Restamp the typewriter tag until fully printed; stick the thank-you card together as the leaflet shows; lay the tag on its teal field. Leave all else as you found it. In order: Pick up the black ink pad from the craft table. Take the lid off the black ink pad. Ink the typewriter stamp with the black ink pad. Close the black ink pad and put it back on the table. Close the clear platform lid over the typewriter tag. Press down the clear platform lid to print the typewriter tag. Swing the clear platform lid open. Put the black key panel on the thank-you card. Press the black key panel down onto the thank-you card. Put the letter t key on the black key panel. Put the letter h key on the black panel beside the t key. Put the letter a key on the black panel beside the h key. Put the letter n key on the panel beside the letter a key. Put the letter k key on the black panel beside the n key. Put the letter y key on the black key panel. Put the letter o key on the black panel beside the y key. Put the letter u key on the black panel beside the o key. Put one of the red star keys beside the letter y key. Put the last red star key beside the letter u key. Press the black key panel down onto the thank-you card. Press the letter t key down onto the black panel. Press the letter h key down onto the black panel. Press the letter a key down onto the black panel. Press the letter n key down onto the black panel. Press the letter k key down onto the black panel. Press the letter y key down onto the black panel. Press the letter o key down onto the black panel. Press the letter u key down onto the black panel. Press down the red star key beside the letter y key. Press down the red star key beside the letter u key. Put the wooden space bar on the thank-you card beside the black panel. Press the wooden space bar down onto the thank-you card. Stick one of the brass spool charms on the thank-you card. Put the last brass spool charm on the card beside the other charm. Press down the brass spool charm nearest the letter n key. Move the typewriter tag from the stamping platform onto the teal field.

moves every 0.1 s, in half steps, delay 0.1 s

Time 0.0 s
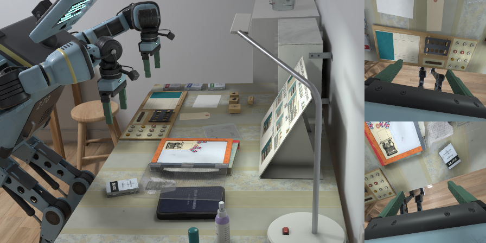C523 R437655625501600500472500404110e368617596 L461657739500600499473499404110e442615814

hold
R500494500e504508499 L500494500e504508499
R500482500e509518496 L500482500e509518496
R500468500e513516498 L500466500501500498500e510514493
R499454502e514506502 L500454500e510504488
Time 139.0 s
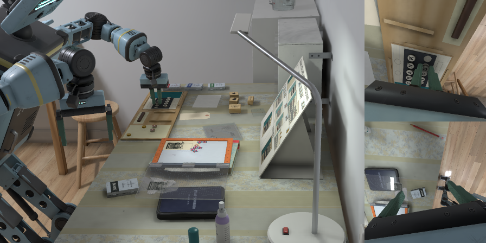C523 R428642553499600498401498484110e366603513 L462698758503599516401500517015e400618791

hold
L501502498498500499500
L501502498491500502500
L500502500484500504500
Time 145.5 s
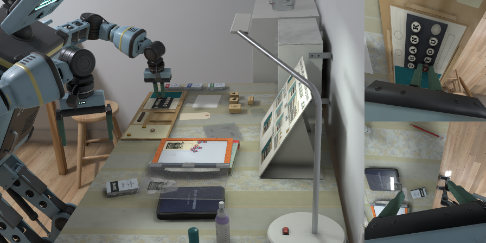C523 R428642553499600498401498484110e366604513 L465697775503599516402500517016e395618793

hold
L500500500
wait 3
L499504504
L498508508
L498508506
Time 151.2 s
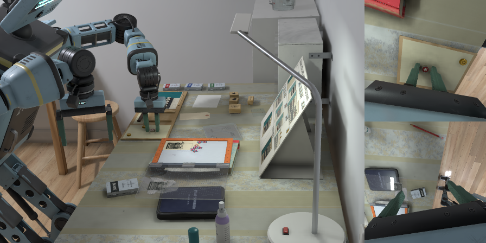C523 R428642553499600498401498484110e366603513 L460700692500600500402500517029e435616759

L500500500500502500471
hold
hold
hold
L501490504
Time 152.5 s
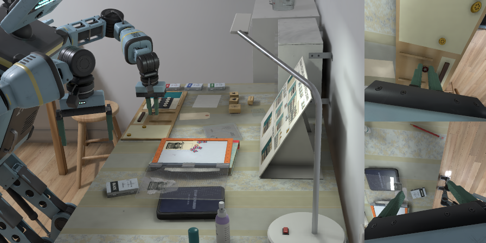C523 R428642553499600498401498484110e366603513 L460694722502600508402500518016e419614779

L503504624511500499500e435504545
L503510603509500498500
L503516568
L501516534
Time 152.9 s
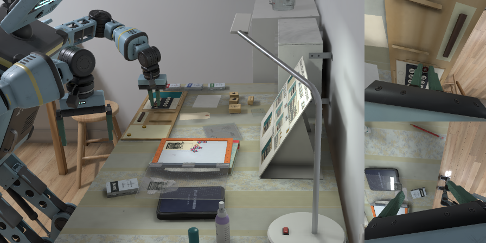C523 R428642554499600498401498484110e366603513 L461695748503599514402500518016e404615788

L501508511
hold
hold
hold
hold
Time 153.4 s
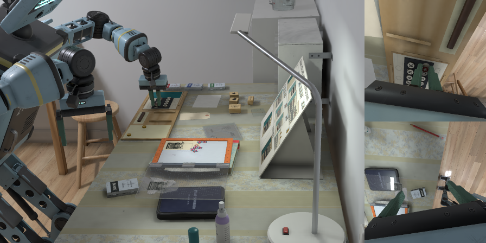C523 R428642553499600498401498484110e366603513 L461697753503599515402500518016e403616789

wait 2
L499504502
L497508503
L497508503
L499506502
L500504500
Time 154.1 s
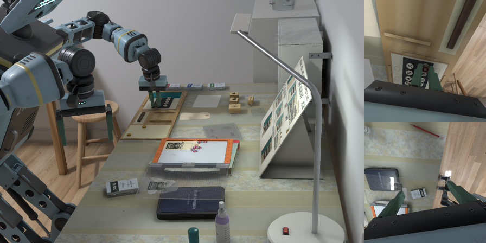C523 R428642553499600498401498484110e366603513 L461699753503599515402500518016e402617790

L501502498
L501502498491498502500
L501502498482498503500
L500502500480500505500
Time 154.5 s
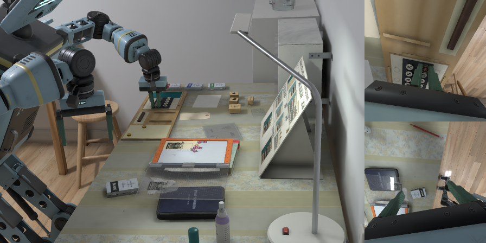C523 R428642553499600498401498484110e366603513 L461699753502599513401500517016e402617790

L500502500482500503500
L500500500487500500500
hold
hold
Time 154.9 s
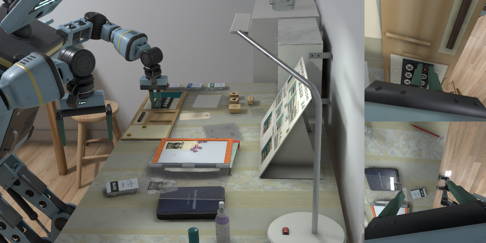C523 R428642553499600498401498484110e366603513 L461700753500600500401500517016e399618791

hold
L500500500502500501513
hold
hold
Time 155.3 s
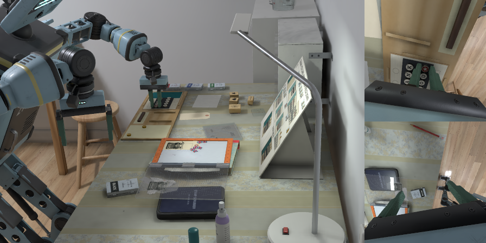C523 R428642553499600498401498484110e366603513 L461700753500600501401500517028e399618791

hold
L500496500
L500488500
L500486500
hold
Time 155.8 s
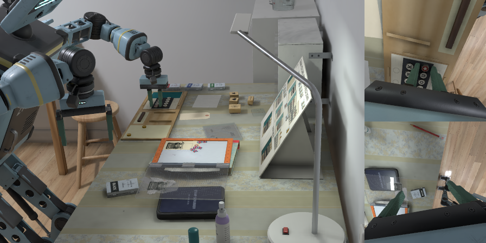C523 R428642553499600498401498484110e366603513 L461698753500600501401500517029e399618791

hold
hold
L500500523500500500521
L499500546
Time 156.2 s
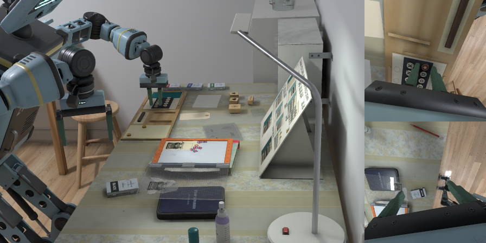C523 R428642553499600498401498484110e366603513 L461698753500600501402500517030e398617791

L497500553
L498502549
L499506531
L501510511
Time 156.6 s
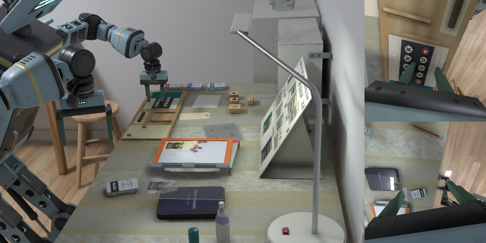C523 R428642553499600498401498484110e366603513 L460698764500600500401500517050e393619794

L499510502
L500508500
L500508500
L500508500
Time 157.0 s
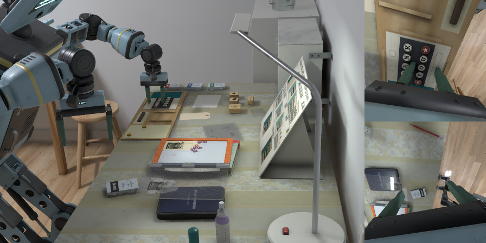C523 R428642553499600498401498484110e366603513 L461700765500600501401500517050e393619794

hold
L500506500499500502500
hold
hold
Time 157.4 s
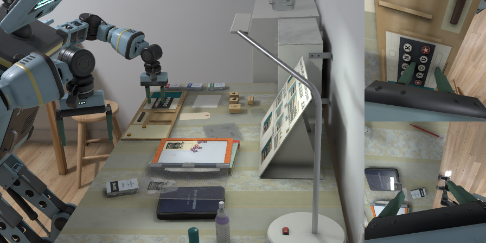C523 R428642553499600498401498484110e366603513 L461700765500600500401500517049e393619794

L500494500
L501484502
L513486520
L524494538
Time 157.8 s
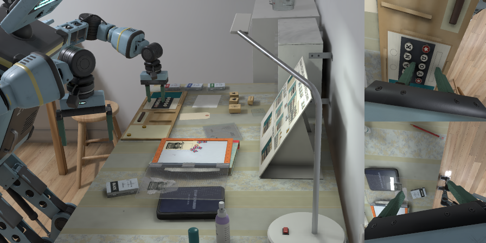C523 R428642553499600498401498484110e366603513 L461698766500600500401500517050e393619794

L530498546
L530500546
L517504528
L505508510
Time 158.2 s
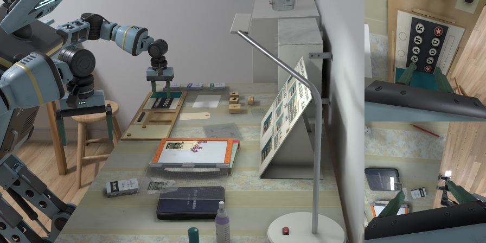C523 R428642553499600498401498484110e366603513 L467698775499600500401499517050e395619793

L500508500
L500508500
hold
hold
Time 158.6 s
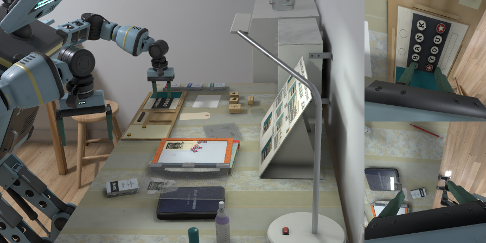C523 R428642553499600498401499484110e366603513 L467699776500600500401500517049e396619793

L498500499
L499494496
L496492478
L492496462e506492500
L494502471
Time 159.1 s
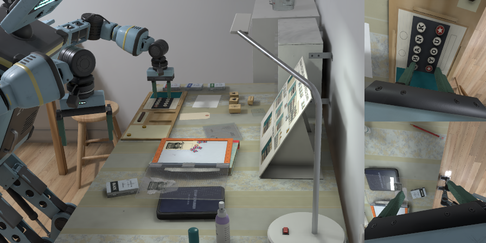C523 R428642554499600498401498484110e366603513 L467698774500600500401500517050e396619793

L499506489
L500510500
L499508502
L499506502
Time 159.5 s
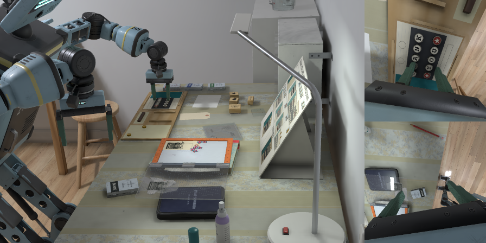C523 R428642553499600498401498484110e366603513 L466699770500600500401500517049e397618792

hold
hold
L499500502
L499494498
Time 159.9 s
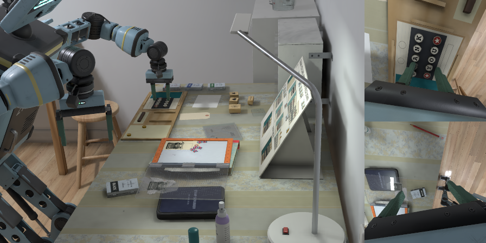C523 R428642553499600498401498484110e366603513 L466699770500600500401500517050e397618792

L495492480
L494496465
L496502472
L499508489
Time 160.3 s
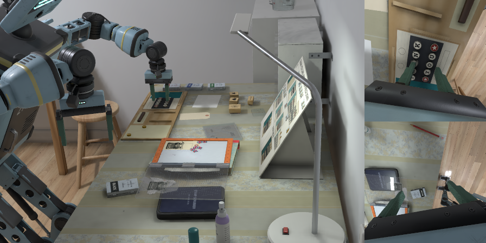C523 R428642553499600498401498484110e366603513 L465698765500600500401500517050e397618792

L501510498
L500508500
hold
hold
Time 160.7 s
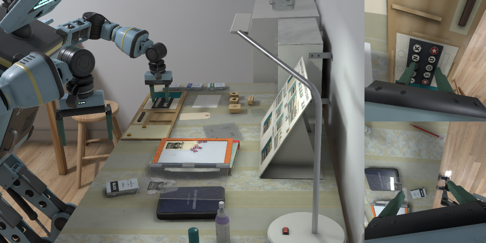C523 R428642553499600498401499484110e366603513 L465699764500600500401500517049e398618792

L499500502
L499494498
L496492478
L492496462
L495502474
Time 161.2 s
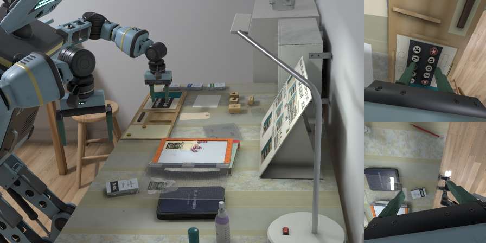C523 R428642554499600498401498484110e366603513 L465698762500600500401500517050e398618792

L498506491
L500508500
L500508500
L500506500
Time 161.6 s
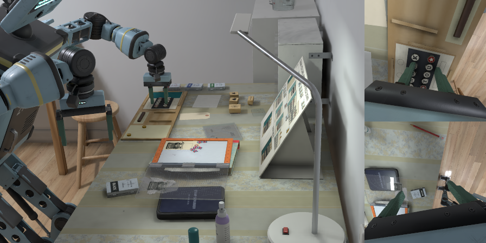C523 R428642553499600498401498484110e366603513 L464699759500600500401500517049e399618791

hold
hold
L500500500
L499494496
L496492478
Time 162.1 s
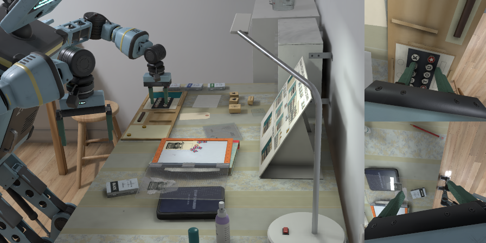C523 R428642553499600498401498484110e366603513 L464698759500600500401500517050e399618791

L492496462
L495502474
L498508491
L500508500
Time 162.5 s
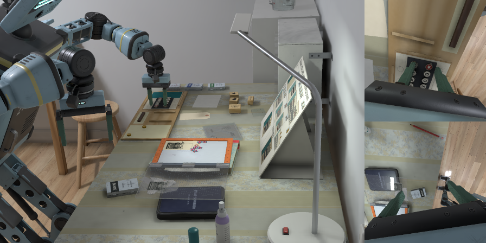C523 R428642553499600498401498484110e366603513 L463698753500600500401500517050e400618791

L500506500
L500506500
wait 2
L500498500
L498492506
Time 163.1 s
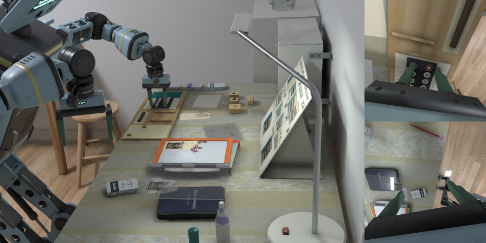C523 R428642553499600498401498484110e366603513 L463699753500600500401500517049e400618791

L488492534
L475496564
L469500576
L472502573
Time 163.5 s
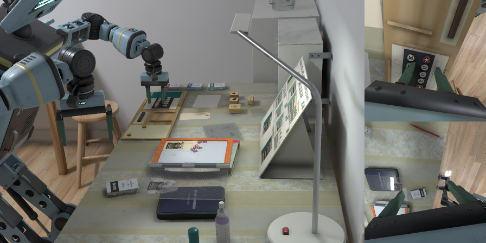C523 R428643553499600498401498484110e366603513 L461697760500600500401500517050e395618793

L483504545
L496506513
L500508500
L500508500
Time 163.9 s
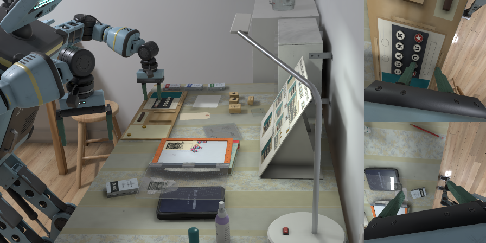C523 R428642553499600498401498484110e366603513 L457698771500600500401500517050e387620795

hold
hold
hold
L500498500
L499492498
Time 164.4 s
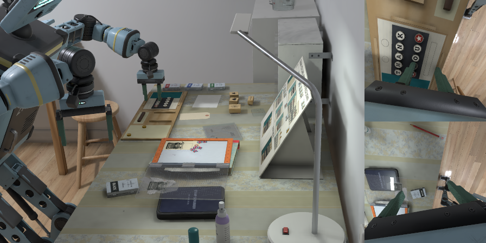C523 R428642553499600498401498484110e366603513 L457699770500600500401500517050e387620795

L495492480
L492498462
L494504469
L499508489
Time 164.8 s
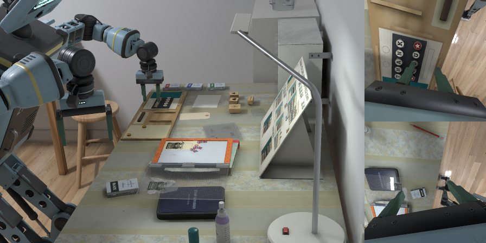C523 R428642553499600498401498484110e366603513 L456698765500600500401500517050e388619795

L500508500
L500508500
hold
hold
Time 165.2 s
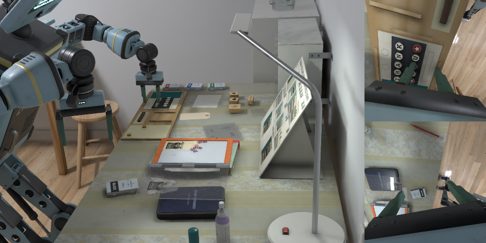C523 R428642553499600498401499484110e366603513 L456699765500600500401500517049e389619795

L500498500
L499492498
L495492480
L494496463
L496504472
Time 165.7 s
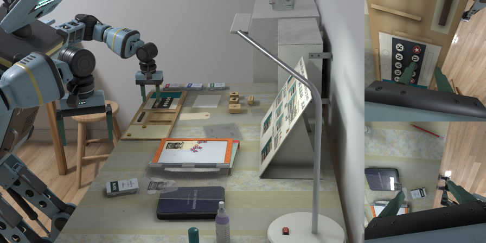C523 R428642553499600498401498484110e366603513 L455698763500600500401500517050e389619795

L499508489
L498508499
L499508502
hold
